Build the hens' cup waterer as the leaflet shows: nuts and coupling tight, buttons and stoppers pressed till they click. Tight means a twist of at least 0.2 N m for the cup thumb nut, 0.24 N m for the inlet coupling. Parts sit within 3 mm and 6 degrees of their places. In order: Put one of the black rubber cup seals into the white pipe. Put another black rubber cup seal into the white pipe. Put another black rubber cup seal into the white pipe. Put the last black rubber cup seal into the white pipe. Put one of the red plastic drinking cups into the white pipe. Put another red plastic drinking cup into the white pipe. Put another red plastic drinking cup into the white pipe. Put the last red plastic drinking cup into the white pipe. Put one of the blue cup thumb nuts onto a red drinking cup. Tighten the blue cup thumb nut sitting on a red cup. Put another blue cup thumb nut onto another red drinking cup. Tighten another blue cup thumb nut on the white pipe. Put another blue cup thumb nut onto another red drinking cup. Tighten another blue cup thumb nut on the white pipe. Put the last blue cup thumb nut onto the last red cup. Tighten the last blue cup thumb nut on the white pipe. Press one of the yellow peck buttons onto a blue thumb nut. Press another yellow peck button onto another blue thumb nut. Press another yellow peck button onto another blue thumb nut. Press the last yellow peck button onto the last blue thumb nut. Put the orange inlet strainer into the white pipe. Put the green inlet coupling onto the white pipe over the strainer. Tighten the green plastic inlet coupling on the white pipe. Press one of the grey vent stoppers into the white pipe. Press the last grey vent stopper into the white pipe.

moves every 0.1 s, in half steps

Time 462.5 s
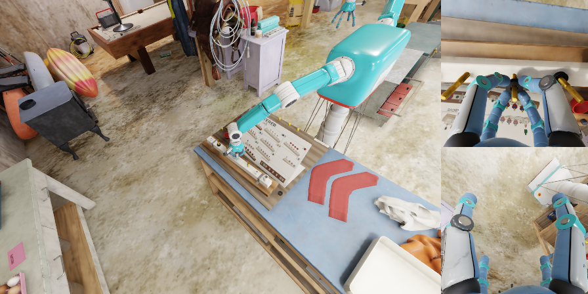C551 R702645627500600499424500435126t500427623i572500623m500572623r428500623e770614622 L497724413500600500400500497021t500517623i518500622m500484623r484500623e557631426

L500532500
L500528498
L500516498
L500504500
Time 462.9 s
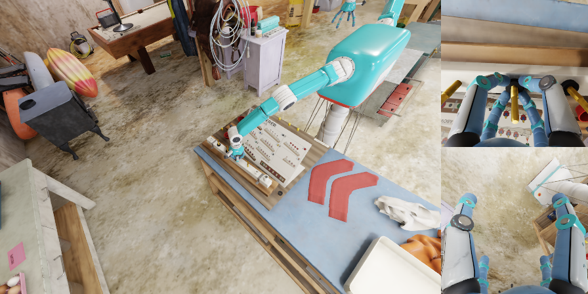C551 R702645627500600499424500435126t500427623i572500623m500572623r428500623e770614622 L497730413500600500400500497021t500517623i518500622m500483623r483500623e556636427

hold
hold
Li496501498m501504498r504501498
Lt500499500i499500500m500502500r501500500
L500496500t500501500i501500500m500499500r499500500
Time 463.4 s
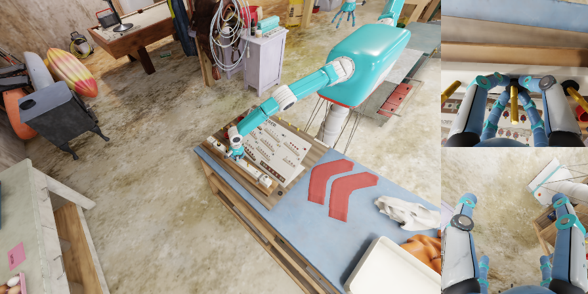C551 R702645627500600499424500435126t500427623i572500623m500572623r428500623e770614622 L497730414500600500400500497022t500517623i518500622m500483623r483500623e556636427

L500492500t500502500i502500500m500498500r498500500
L500474498t500504500i503500500m500497500r497500500
L502454498t500505500i504500500m500496500r496500500
L502430498t500506500i505500500m500494500r493500500
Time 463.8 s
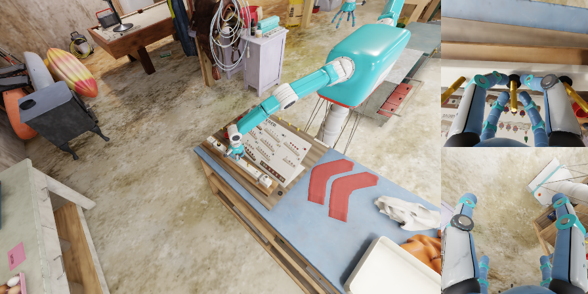C551 R702645627500600499424500435126t500427623i572500623m500572623r428500623e770614622 L497725413499600500400499497028t500521623i521500623m500480623r480500623e557632426

L504412498
L514406491i503500500m500496500
L525412481
L541428466
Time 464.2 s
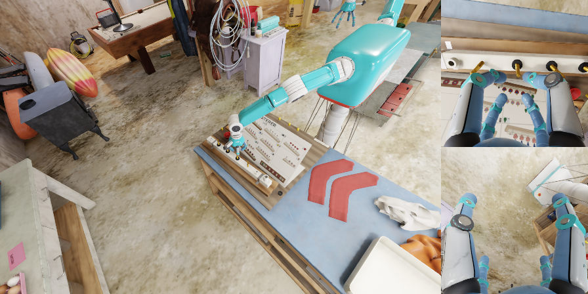C551 R702645627500600499424500435126t500427623i572500623m500572623r428500623e770614622 L499706411499600500400499497037t500525623i525500623m500475623r475500623e563619420

L556448458
L572474455
L582496457e557460468
L583512463
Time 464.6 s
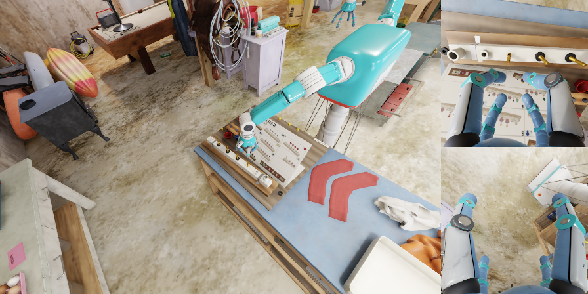C551 R702645627500600499424500435126t500427623i572500623m500572623r428500623e770614622 L514700402499600500400499497038t500525623i525500623m500474623r475500623e576608412

L579520467
L563520473
L543514482
L522506491
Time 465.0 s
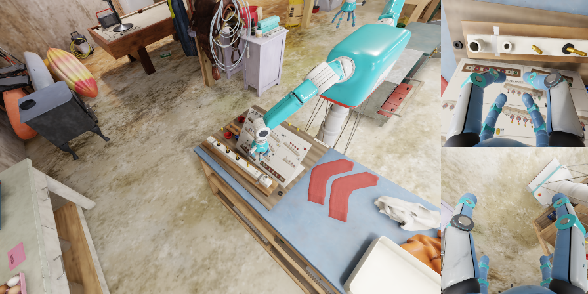C551 R702645627500600499424500435126t500427623i572500623m500572623r428500623e770614622 L528704397499600500400499497038t500525623i525500623m500474623r475500623e582604409

hold
hold
L500498500
B499500499
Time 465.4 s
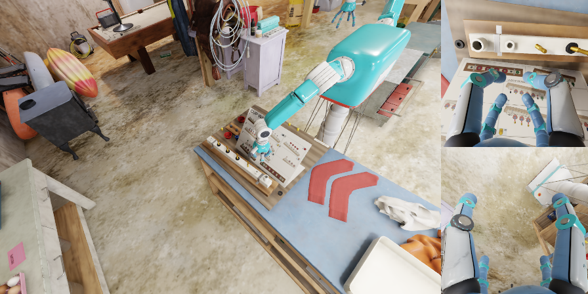C551 R702645627500600499424500435126t500427623i572500623m500572623r428500623e770614622 L529704396500600500400500497038t500525623i525500623m500474623r475500623e583604409

B493500490
B483500476
L504498496500500500500 B478501464
R510494490 L506498494 B482500465
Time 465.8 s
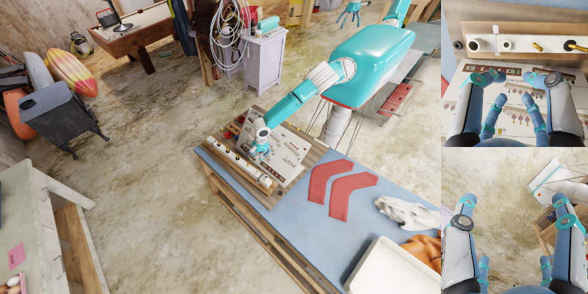C551 R711645621500600499421500439126t500427623i572500623m500572623r428500623e779614613 L528704398500600500400500501038t500525623i525500623m500474623r475500623e582604409

B490498480
R492502512 L494498508 B488499494
B475499504
B462499508
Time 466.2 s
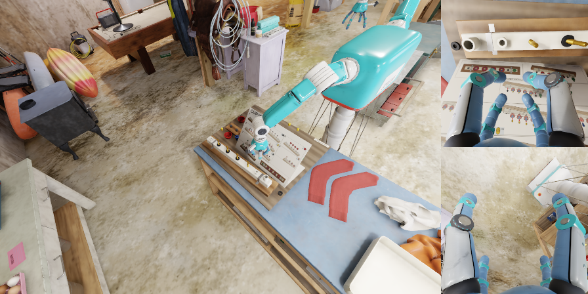C551 R716646617501600498420500440126t500427623i572500623m500572623r428500623e786614605 L529705398501600499400501503038t500525623i525500623m500474623r475500623e585604405

B453500508
B447501510
B448501513
R490502508 B455500514
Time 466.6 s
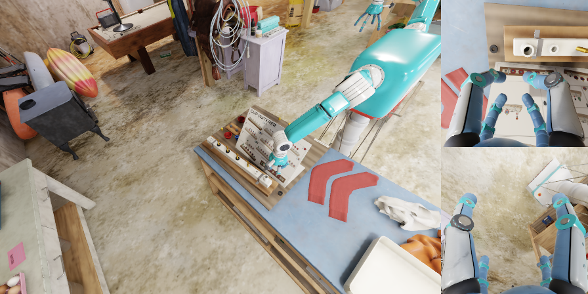C551 R729644597500600500422500438126t500427623i572500623m500572623r428500623e796614591 L548704373500600500400500500038t500525623i525500623m500474623r475500623e601604385

B466500512
B480500506
hold
hold
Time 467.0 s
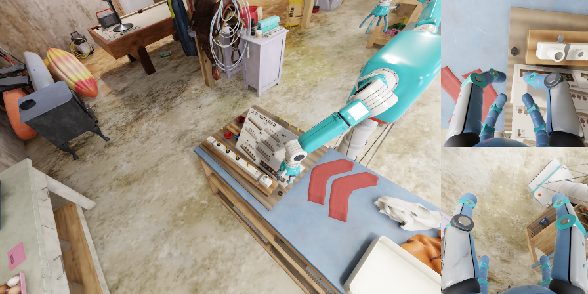C551 R733644590500600500423500436126t500427623i572500623m500572623r428500623e800614585 L556704362499600501400499498038t500525623i525500623m500474623r475500623e609604376

hold
hold
hold
hold
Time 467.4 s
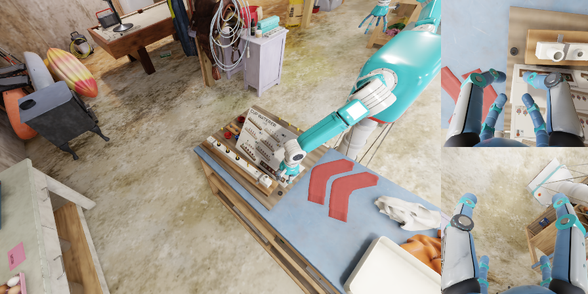C551 R732645590500600500423500436126t500427623i572500623m500572623r428500623e800614585 L556704363500600500400500499038t500525623i525500623m500474623r475500623e609604375

hold
hold
hold
hold
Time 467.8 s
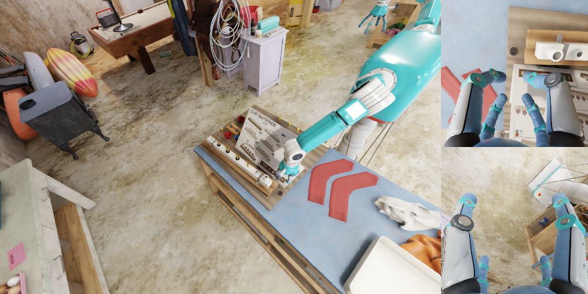C551 R732645591500600499423500436126t500427623i572500623m500572623r428500623e800614585 L555704363500600500400500498038t500525623i525500623m500474623r475500623e609604376

B500500500
hold
hold
hold
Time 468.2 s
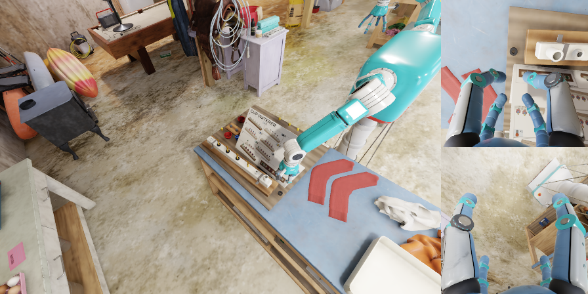C551 R732645591500600499423500436126t500427623i572500623m500572623r428500623e800614585 L555704363500600500400500498038t500525623i525500623m500474623r475500623e609604376

hold
L500518498
L498542496500502500500
L496564492500504500500
